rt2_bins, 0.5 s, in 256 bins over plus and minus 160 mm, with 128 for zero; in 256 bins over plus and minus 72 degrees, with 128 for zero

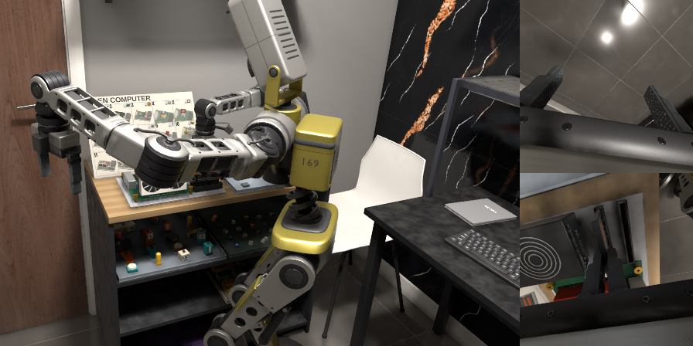R 348 -219 92, -1 0 -100, -68 74 0, 6. L 432 444 307, 0 0 -100, -92 38 0, 110. Base. Camera -225 1271 798, 22 -88 -41, -96 -27 7

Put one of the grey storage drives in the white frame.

0 128 128 120 128 128 128 255 128 128 128 128 128 128 0 128 128 128
